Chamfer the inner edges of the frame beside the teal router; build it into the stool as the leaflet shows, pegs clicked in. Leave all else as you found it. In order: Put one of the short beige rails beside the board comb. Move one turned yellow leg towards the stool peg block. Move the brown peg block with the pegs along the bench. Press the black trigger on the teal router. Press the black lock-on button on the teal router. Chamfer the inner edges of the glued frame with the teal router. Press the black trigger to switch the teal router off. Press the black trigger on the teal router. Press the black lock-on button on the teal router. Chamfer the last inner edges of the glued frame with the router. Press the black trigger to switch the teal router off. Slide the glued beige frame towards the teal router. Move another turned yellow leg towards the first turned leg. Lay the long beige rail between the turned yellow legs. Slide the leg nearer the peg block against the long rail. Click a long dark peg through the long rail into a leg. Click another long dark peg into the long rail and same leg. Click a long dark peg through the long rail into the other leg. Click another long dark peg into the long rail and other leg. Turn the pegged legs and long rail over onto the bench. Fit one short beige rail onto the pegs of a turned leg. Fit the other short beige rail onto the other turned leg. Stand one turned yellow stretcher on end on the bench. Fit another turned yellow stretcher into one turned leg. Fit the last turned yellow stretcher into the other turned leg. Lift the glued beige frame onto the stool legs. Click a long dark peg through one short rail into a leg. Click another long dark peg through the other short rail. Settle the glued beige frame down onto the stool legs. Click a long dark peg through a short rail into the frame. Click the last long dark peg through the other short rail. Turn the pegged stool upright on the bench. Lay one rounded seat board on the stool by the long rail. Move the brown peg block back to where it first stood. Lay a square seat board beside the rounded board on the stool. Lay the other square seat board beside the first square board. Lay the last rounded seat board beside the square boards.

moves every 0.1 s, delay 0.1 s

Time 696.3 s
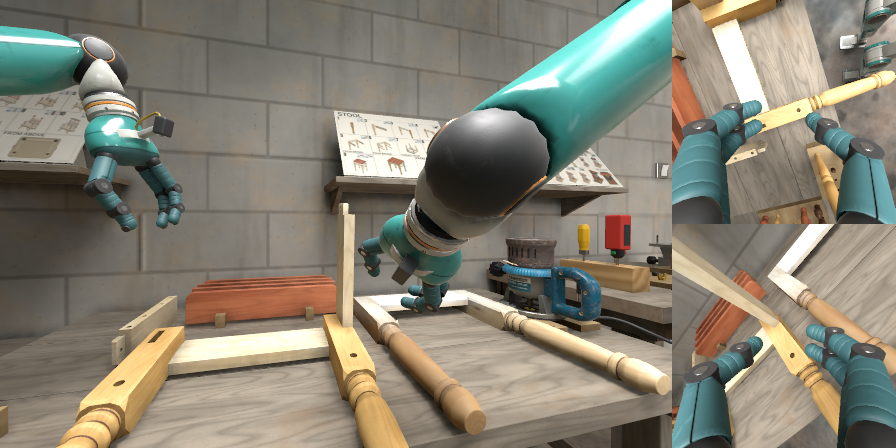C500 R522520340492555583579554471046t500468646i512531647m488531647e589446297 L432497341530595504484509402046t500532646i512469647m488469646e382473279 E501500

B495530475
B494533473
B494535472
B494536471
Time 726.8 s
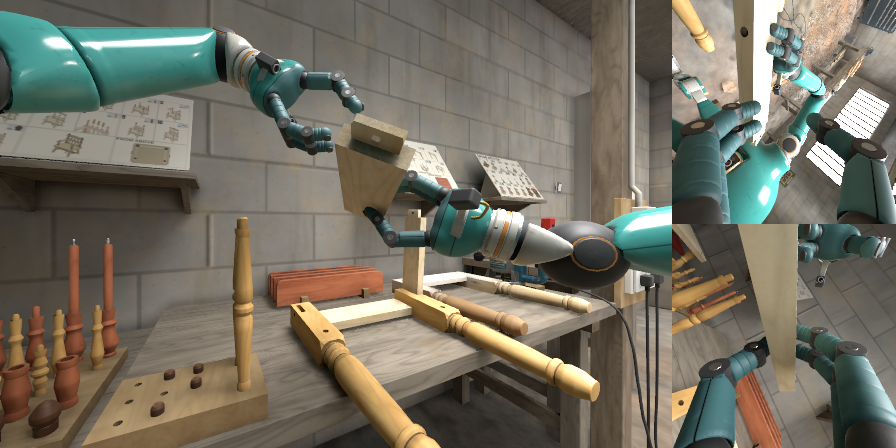C500 R518491344416474547537408515016t500483645i512516646m488516646e629490278 L502465332577557472563425521048t500533645i512468646m488468646e427469291 E487500

R501532534502504472500
R508531539500508474500
R512529542498510476500
R517527544495513479500e487540504
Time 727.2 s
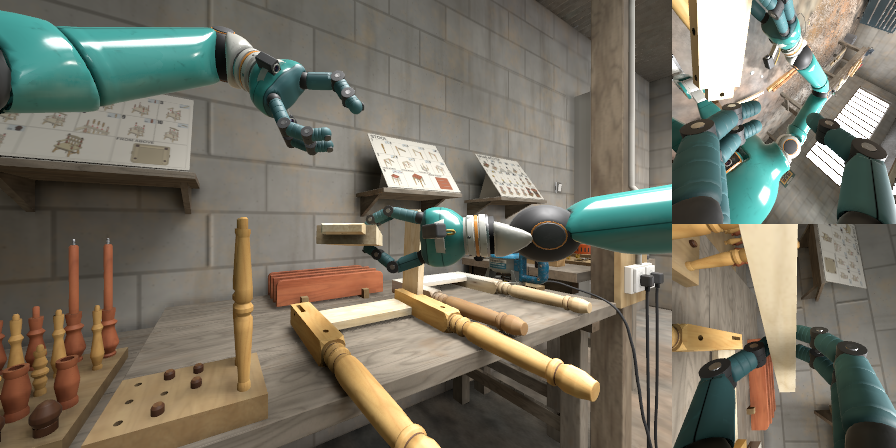C500 R519505360416508554497401511016t500483645i512516646m488516646e626488283 L502465332577557472563425521048t500533645i512468646m488468646e427469291 E487500

R522524545492517485500e483537506
R523521545490521491500e478536508
R517517541487523497500
R505513532486523505500
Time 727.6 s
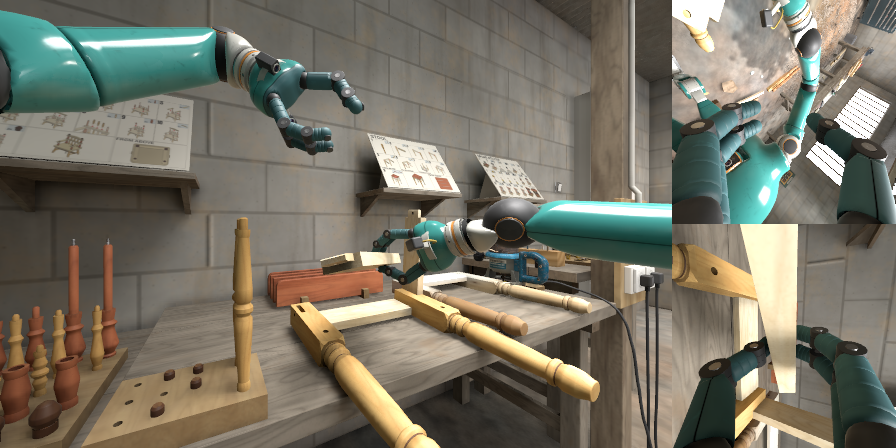C500 R528517380436532570483406528016t500483645i512516646m488516646e619504286 L502465332577557472563425521048t500533645i512468646m488468646e427469291 E487500

R491507522486521513500t500528485i500476490m500477489
R477502512487517519500
R465497504489514523500
R456493497490510526500
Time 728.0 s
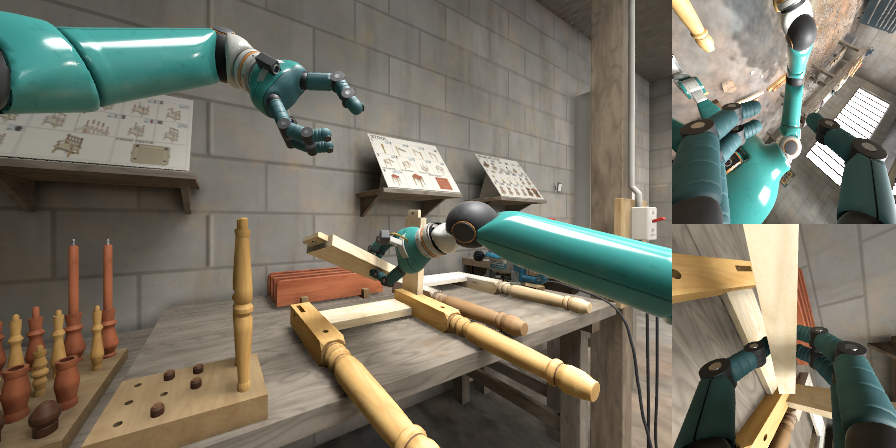C500 R523521389449537578513414549016t500483645i512516647m488516646e603519291 L502465332577557472563425521048t500533645i512468646m488468646e427469291 E487500

R451488491490506527500
R450486486491502526500
R454485490492502525500
R464487503491507524500
